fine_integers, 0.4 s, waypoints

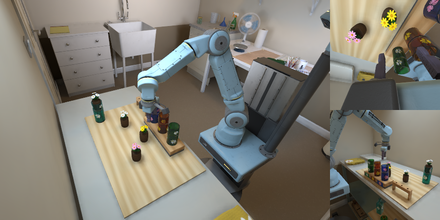R 496 -161 195, 0 7 -100, -79 -61 -4, 64. Base. Camera 790 405 762, -44 -65 -62, -85 52 6
49578,-16116,19473,-27631,13616,520,6352,0,0,0

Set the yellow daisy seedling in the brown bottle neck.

51679,-17815,11559,-29547,13470,-4909,6353,1,5,0
